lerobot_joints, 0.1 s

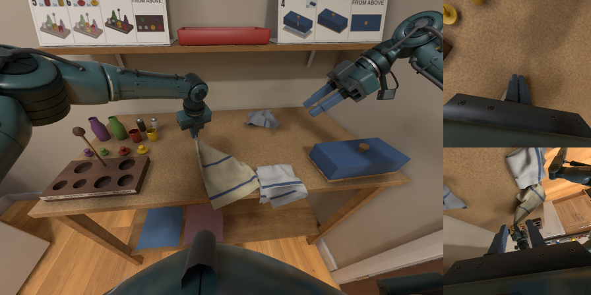R joints 87 68 -61 90 -59 91 -50, 469 -296 288, 12 63 -76, -98 19 -1, 40. L joints 108 7 -119 68 100 -71 84, 593 52 129, 27 13 -96, 44 -90 0, 2. Torso joints 300. Base. Head -6 41. Camera 113 -8 476, 75 -7 -66, -10 -100 0
{"right_j1.pos": 86.6, "right_j2.pos": 67.6, "right_j3.pos": -61.1, "right_j4.pos": 90.0, "right_j5.pos": -58.7, "right_j6.pos": 91.0, "right_j7.pos": -49.8, "right_grip.pos": 36, "left_j1.pos": 108.0, "left_j2.pos": 6.6, "left_j3.pos": -118.6, "left_j4.pos": 67.9, "left_j5.pos": 99.7, "left_j6.pos": -71.1, "left_j7.pos": 84.4, "left_grip.pos": 2, "t1.pos": 300.3, "forward.pos": 0.0, "left.pos": 0.0, "turn_left.pos": 0.0, "pan.pos": -5.7, "tilt.pos": 41.4}

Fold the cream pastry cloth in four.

{"right_j1.pos": 86.6, "right_j2.pos": 67.6, "right_j3.pos": -61.1, "right_j4.pos": 90.0, "right_j5.pos": -58.7, "right_j6.pos": 91.0, "right_j7.pos": -49.8, "right_grip.pos": 36, "left_j1.pos": 106.0, "left_j2.pos": 6.1, "left_j3.pos": -118.9, "left_j4.pos": 64.8, "left_j5.pos": 98.5, "left_j6.pos": -70.0, "left_j7.pos": 81.7, "left_grip.pos": 0, "t1.pos": 300.3, "forward.pos": -0.2, "left.pos": 0.0, "turn_left.pos": 0.0, "pan.pos": -5.5, "tilt.pos": 41.4}
